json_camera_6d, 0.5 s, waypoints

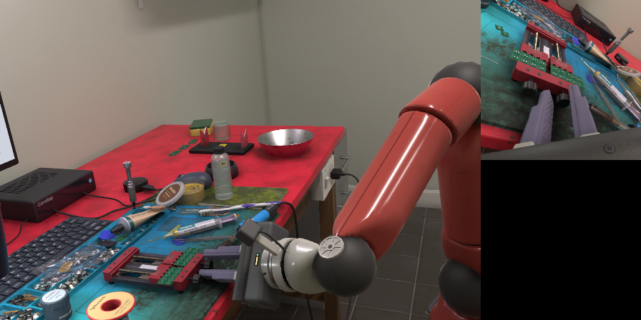R -45 158 735, -77 13 63, 17 -90 40, 20. Camera 402, -10 -94 -32
{"arm": {"position": [-0.045, 0.158, 0.735], "rotation": [-0.616, -0.417, -0.669, 0.173, -0.899, 0.401], "gripper": 0.020}}

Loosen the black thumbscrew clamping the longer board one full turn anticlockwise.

{"arm": {"position": [-0.043, 0.152, 0.739], "rotation": [-0.438, -0.867, -0.239, 0.338, -0.405, 0.850], "gripper": 0.020}}
